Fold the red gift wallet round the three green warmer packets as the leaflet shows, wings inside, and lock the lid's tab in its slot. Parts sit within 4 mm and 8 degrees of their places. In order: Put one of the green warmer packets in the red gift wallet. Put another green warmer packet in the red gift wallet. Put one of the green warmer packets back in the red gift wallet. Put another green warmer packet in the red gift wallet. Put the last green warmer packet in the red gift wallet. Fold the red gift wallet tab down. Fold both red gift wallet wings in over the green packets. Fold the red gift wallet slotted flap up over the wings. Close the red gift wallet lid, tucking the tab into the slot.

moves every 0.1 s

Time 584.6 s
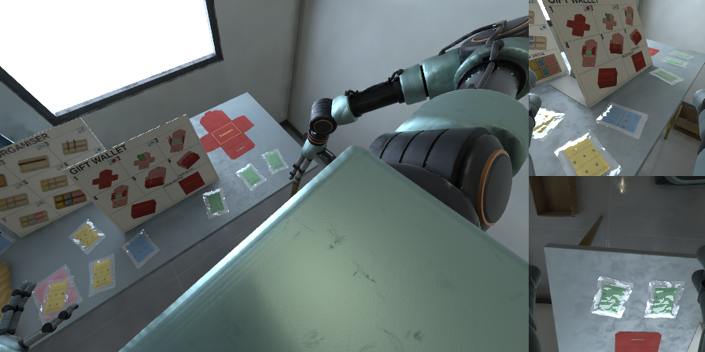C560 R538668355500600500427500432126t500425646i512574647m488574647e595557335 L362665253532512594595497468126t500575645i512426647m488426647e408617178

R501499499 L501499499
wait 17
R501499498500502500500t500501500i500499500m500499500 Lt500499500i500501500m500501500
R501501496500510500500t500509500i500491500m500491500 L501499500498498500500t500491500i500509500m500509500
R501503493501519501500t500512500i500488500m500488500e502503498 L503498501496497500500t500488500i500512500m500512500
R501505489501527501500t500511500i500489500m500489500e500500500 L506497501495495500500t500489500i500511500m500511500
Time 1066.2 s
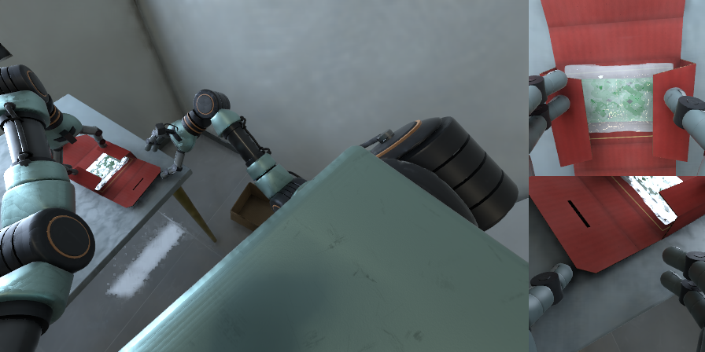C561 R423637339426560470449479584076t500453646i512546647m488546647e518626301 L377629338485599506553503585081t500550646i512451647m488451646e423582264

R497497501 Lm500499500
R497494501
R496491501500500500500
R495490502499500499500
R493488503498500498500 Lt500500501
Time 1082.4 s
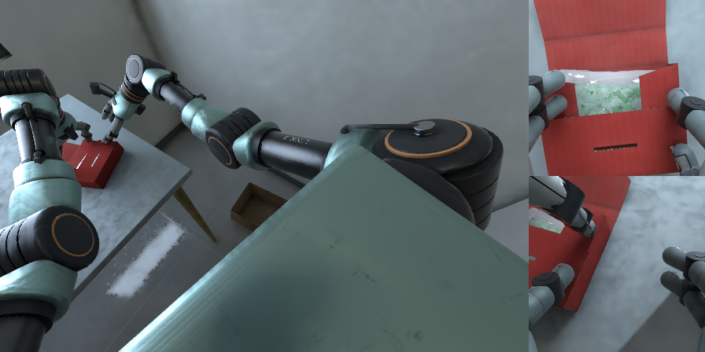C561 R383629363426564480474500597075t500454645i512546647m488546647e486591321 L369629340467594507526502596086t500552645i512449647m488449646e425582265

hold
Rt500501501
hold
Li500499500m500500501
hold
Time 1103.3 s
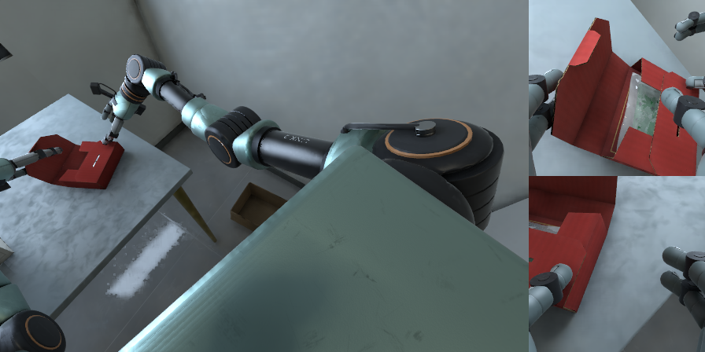C561 R383630363426564479474501597076t500453645i512546647m488546647e486590322 L357622330509562578591464519080t500547646i512448650m488452647e407608232

L516490498494506495500i500506497m500504500
L515490500493504495500i500506497m500504500
Rt500502500 L514490500493504495500i500502498
L514490500493504496500m500504500
L515490501494503495500
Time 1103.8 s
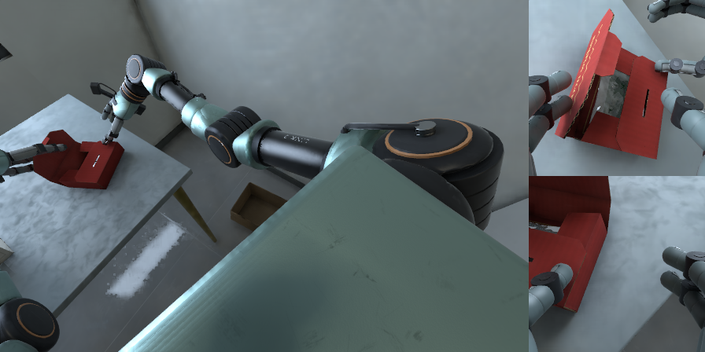C561 R383630363426564479474501596076t500453646i512546647m488546647e486590322 L364617330521569569589458515075t500547645i512455647m488454647e406603236

L516494504494499494500m500503500
Rt500503500 L516497507494495494500
L516499509495492494500
L515500509496492494500
L513503506498494497500
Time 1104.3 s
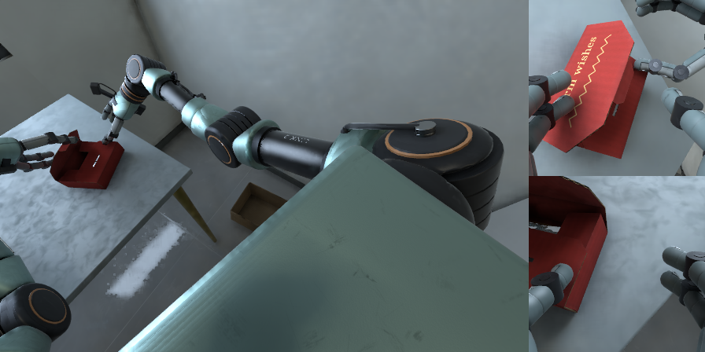C561 R383630363426564479474501596075t500453645i512546647m488546647e486590322 L372616333523573565583451526075t500547645i512454647m488455647e409602241

L510505503501496500500
L508507502503498501500
L507506502503499500500m500501500
L505504502502499500500
hold
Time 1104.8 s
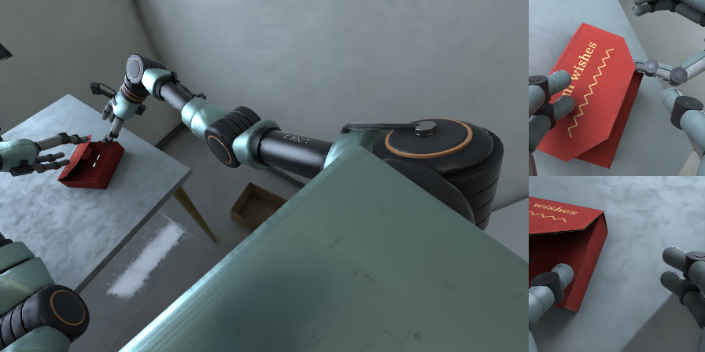C561 R383630363426564479474501596075t500454645i512546647m488546647e486590322 L376618335520571568582450529075t500547645i512454647m488456646e414607241

Lm500501500
Lm500500499
L500499499500499500500m500499500
L495494498501495500500
L489490496502491500500
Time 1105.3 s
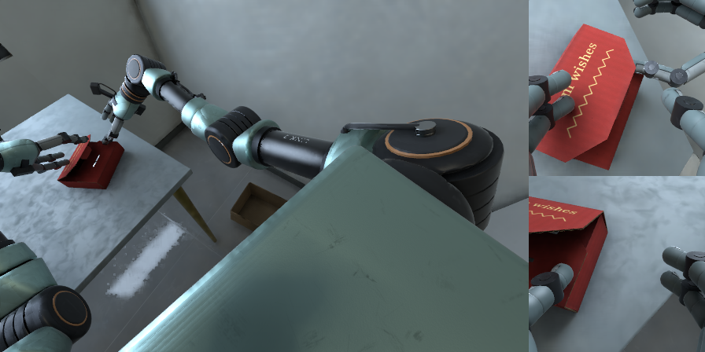C561 R383630363426564479474501596075t500454645i512546647m488546647e486590322 L375618335518571569581450531075t500547645i512454647m488455646e414607240

L480489495501493500500
L473490496500497500500
L467492497
L467492496
L478481494503499502500
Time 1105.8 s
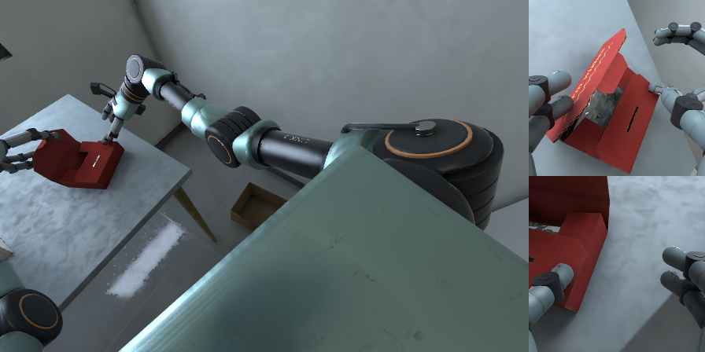C561 R383630363426564479474501596075t500454645i512546647m488546647e486590322 L361613333513570570579450535075t500547645i512454647m488455646e405601239

L494469494506499503500
L513467498510498503500
L529476503512497503500
L541494510512497502500
Rt500502501 L542510515511497502500
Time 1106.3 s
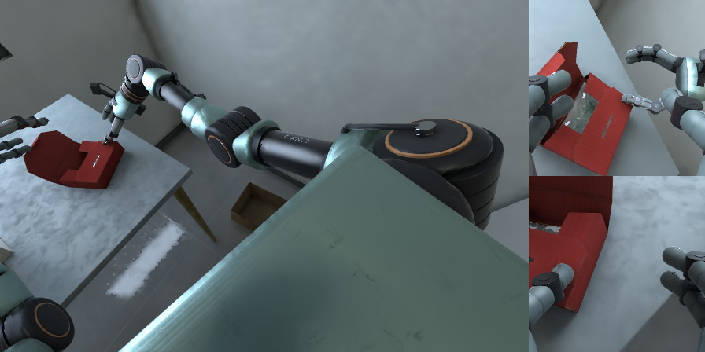C561 R383630363426564479474501596075t500454645i512546647m488546647e486590322 L368601333507558581580448530075t500547645i512454647m488455646e412608236

L529529518507498501500
L515541519504500500500
L505543517
Rt500501500 L501536513
L501525510
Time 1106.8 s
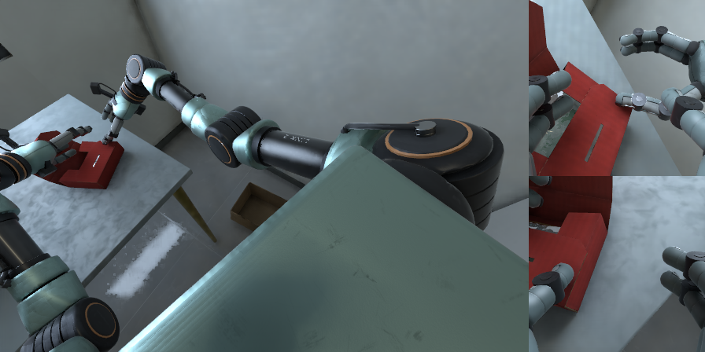C561 R383630363426564479474501596075t500454646i512546647m488546647e486590322 L376619342505552585580447527075t500547645i512454647m488455646e423615236

L501518507
L501508503
L500502500
hold
hold
Rt500501500 L500499501
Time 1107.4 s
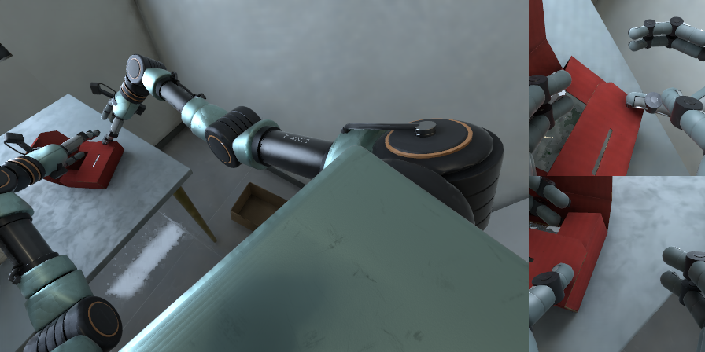C561 R383630363426564479474501597075t500454646i512546647m488546647e485590322 L376624344505552585580447527075t500547645i512454647m488455646e424615237

Rt500501500 L501499503
Rt500501499 L501499505
L501499505
hold
hold
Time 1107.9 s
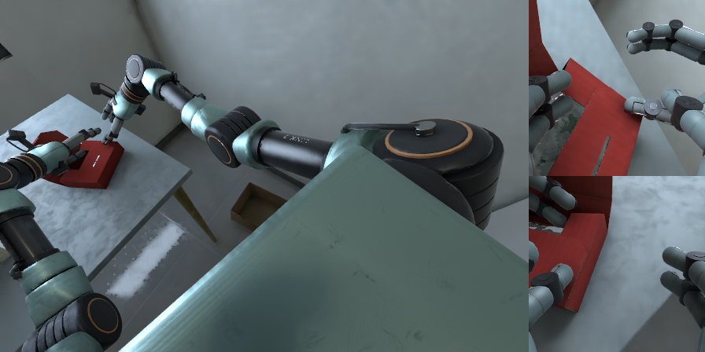C561 R383630363426564479474501597075t500453645i512546647m488546647e486590322 L376624346505552585580447527075t500547645i512454647m488455646e424614238

hold
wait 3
Rt500501501 L500491492
L499480484
Rt500502501 L498466479
L495457478
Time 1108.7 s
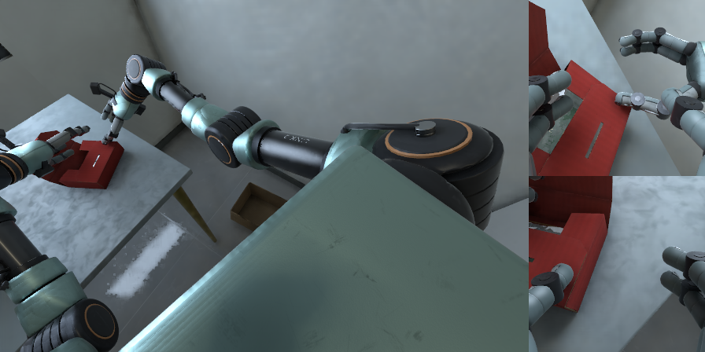C561 R383630363426564479474501597075t500454646i512546647m488546647e485590322 L376614340505552585580447527075t500547645i512454647m488454646e423615236

L484458477499501501500
L470465477498503502500
L458481479497504503500
Rt500501500 L451494482497505503500
L459512486498505503500
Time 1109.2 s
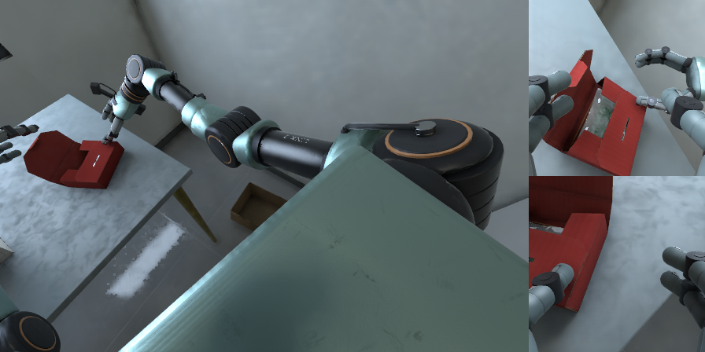C561 R383630363426564479474501597075t500454646i512546647m488546647e486590322 L357603329508555583584451524075t500547645i512454647m488454646e406607231

L474524490498503502500
L492533495499502501500
L505531499499501501500
L520519500496503503500
L528504501493506504500
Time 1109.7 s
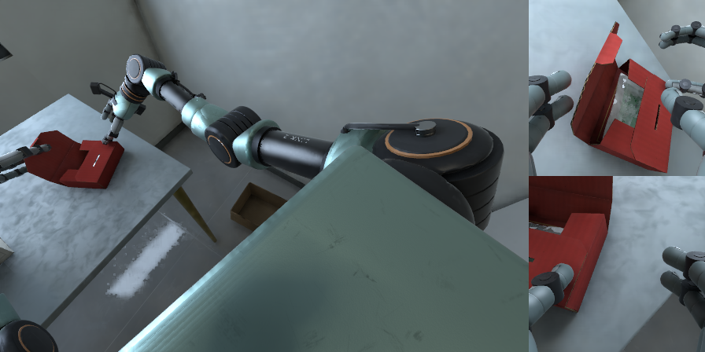C561 R383630363426564479474501596075t500454645i512546647m488546647e486590322 L358617327510560580587456522075t500547645i512454647m488454646e405608228

L528496502492506502500
L522494502493505498500
L519494502494504496500
L518495503494503496500
L518497505495500496500
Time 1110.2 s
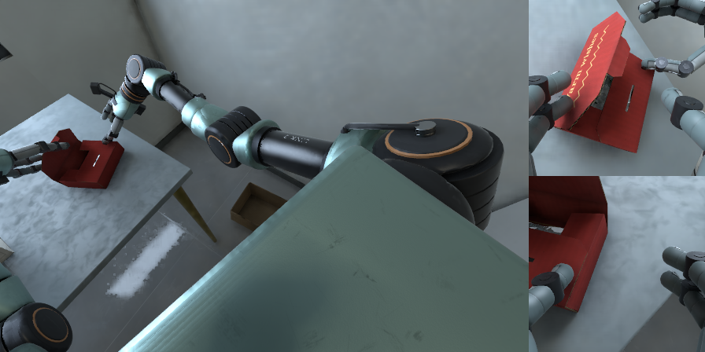C561 R383630363426564479474501597075t500454645i512546647m488546647e486590322 L369615329518568571587455521075t500547645i512454647m488454646e409608234

L516499507495497495500
L515502508495495494500
L514502508496494495500
L513504506498495497500
Rt500501500 L510506504499497499500
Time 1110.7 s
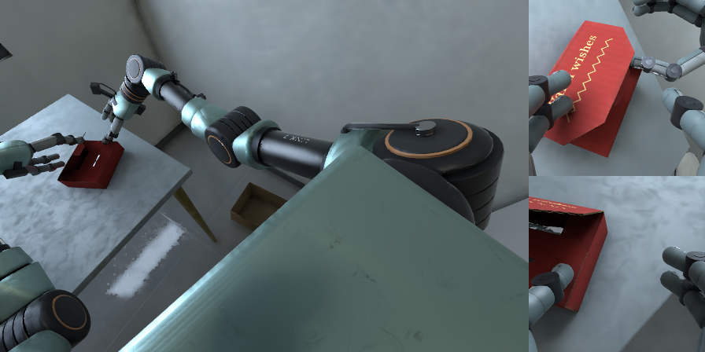C561 R383630363426564479474501597075t500454645i512546647m488546647e486590322 L376616332518571568581450531076t500547645i512454647m488454646e414608239

L509507504500498500500
L508506504500498500500
Rt500500501 L506504503
Rt500500501 Lm500501501
Rt500500501 Lm500502501
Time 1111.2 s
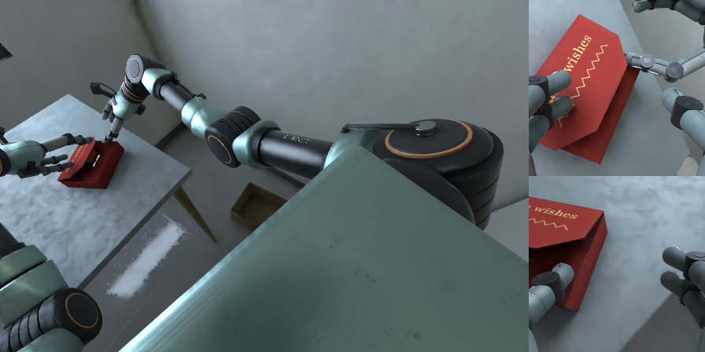C561 R383630363426564479474501597075t500454646i512546647m488546647e485590322 L378618334516571568580450533076t500547645i512454647m488454647e417610240

Rt500500499
hold
Lm500501500
L502501500
R503501499 L503503501500499500500
R504501499t500500501 L504504501
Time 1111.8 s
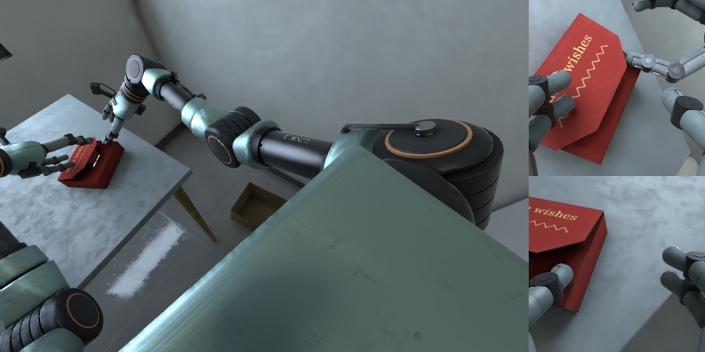C561 R383630363426564480474501597075t500454645i512546647m488546647e486591322 L379619334516571568580450533075t500547645i512454647m488455647e418610240

R505501499t500500501 Lm500500499
hold
L501500500
L501501500m500499500
hold
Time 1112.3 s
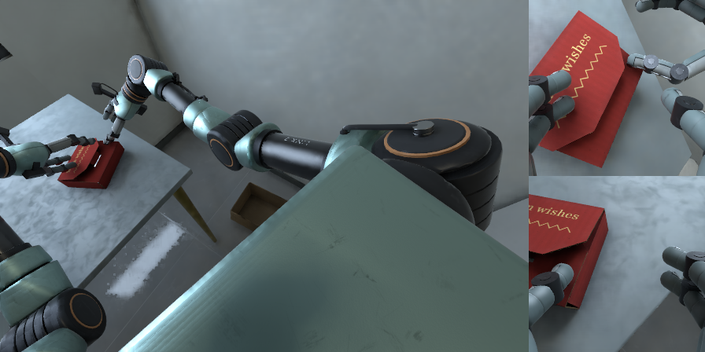C561 R384630363426564480474501597075t500454646i512546647m488546647e486592321 L379620334516571569580450533075t500547645i512454647m488455646e419611240

L501501499
hold
Lm500499500
L501500500
Lm500498500
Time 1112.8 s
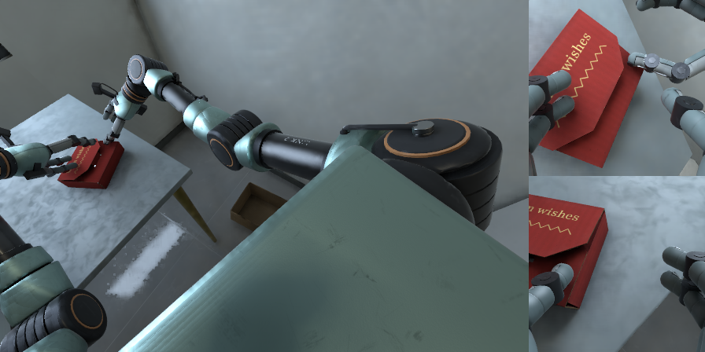C561 R384630363426564480474501597075t500454646i512546647m488546647e486592321 L379620334516571569580450533075t500547645i512454647m488455646e419611239

hold
Lm500498501
hold
L501501499
R500502499
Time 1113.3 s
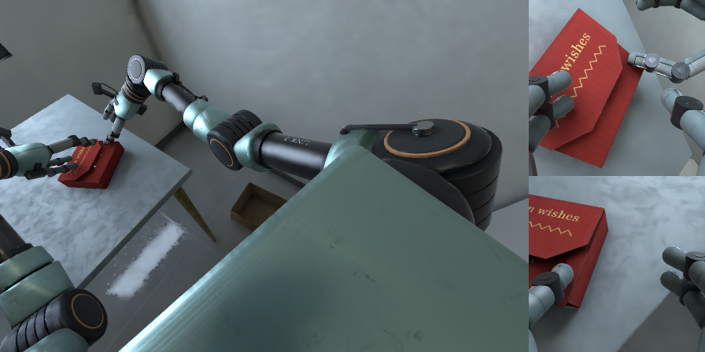C561 R384630363426564480474501597075t500454646i512546647m488546647e486592321 L380621334516571569580450533075t500547645i512454647m488454647e419611239

R499502500
R498502499 L500499500
R497502499 L499500500
R497502499t500501500 L500500500
Lm500499499
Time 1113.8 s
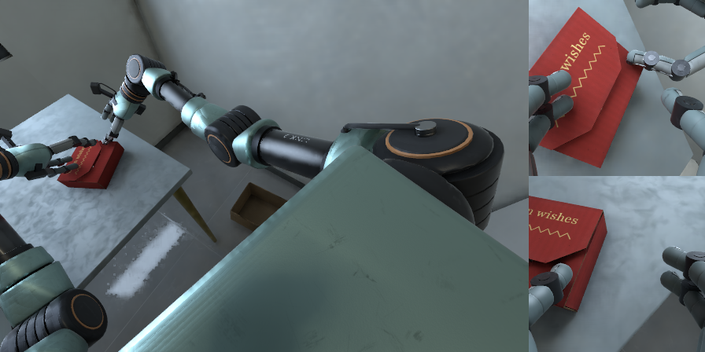C561 R382630363426564479474501596076t500453646i512546647m488546647e485590322 L379621334516571569580450533076t500547645i512454647m488454647e419611239

L502501500
Rt500502500 Lm500500499
L502501499
L502502499
hold
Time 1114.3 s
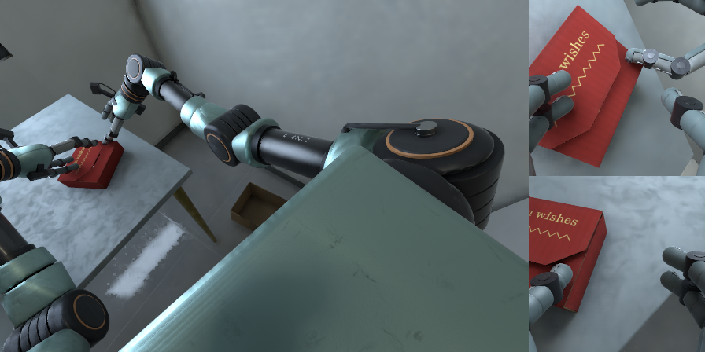C561 R382630363426564479474501596076t500453645i512546647m488546647e485589322 L380622334516571569580450533075t500547645i512454647m488454646e420611239

L502502500m500500501
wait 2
Lm500499501
hold
Rt500502501
hold
R500501499
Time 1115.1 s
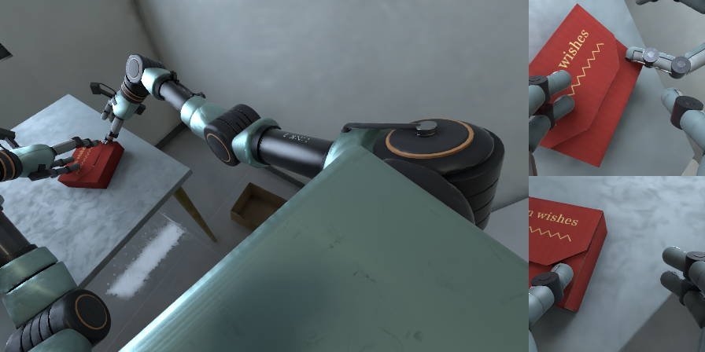C560 R382630363426564479474501596075t500453646i512546647m488546647e485589323 L380622334515571569580451533075t500547645i512454647m488455647e420612240

R500496499t500502500 L501496500
R500488499 L501488500
R503476504 L504476495m500499500
R509465509t500499500 L508466487
R515461515 L513463481m500500499
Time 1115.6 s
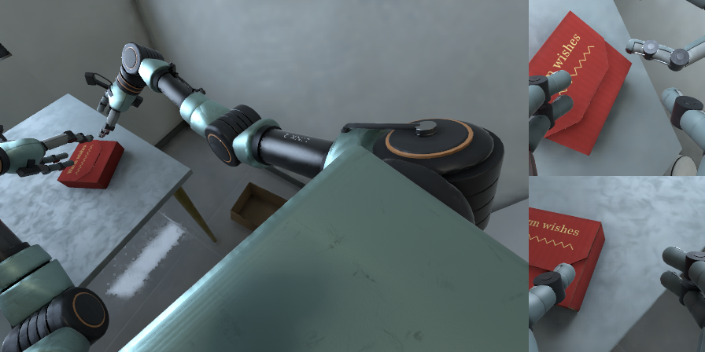C561 R384622365426565480474500597074t500455646i512546647m488546647e486590323 L382614331516571569580450533076t500547645i512454647m488454647e420611240

R518461518 L515463479
R516469516t500499500 L514470481
R512478512 L510478486
R506487506 L505487492
R503494502 L502494496
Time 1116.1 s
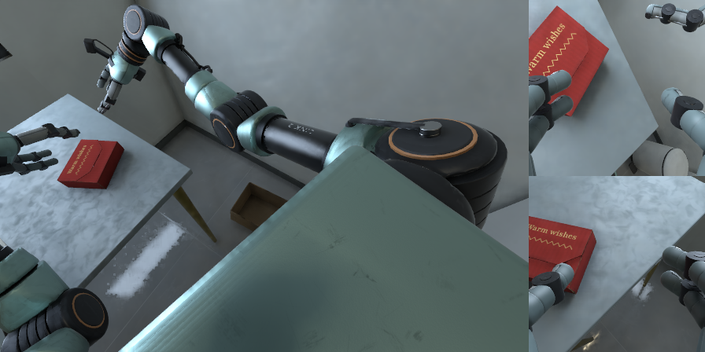C561 R390608373426565480474500597075t500454646i512546647m488546647e488586328 L387600324515571569580450534076t500547645i512454647m488454646e419611240

hold
hold
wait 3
R501499498
hold
hold
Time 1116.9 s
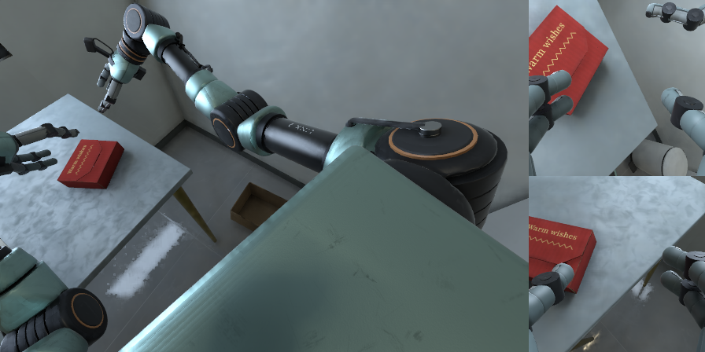C561 R390608372426565480474500597075t500454646i512546647m488546647e488586328 L388600323516571569580450533076t500547645i512454647m488454646e419611240

hold
hold
hold
hold
hold
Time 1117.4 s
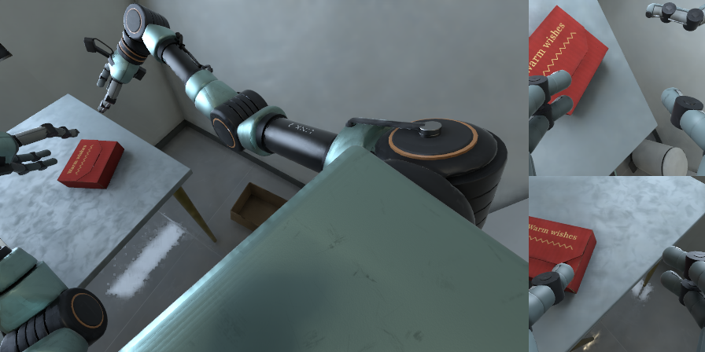C561 R390608372426565480474500597075t500454646i512546647m488546647e488586328 L388600323516571569580450533076t500547645i512454647m488454646e419611240

hold
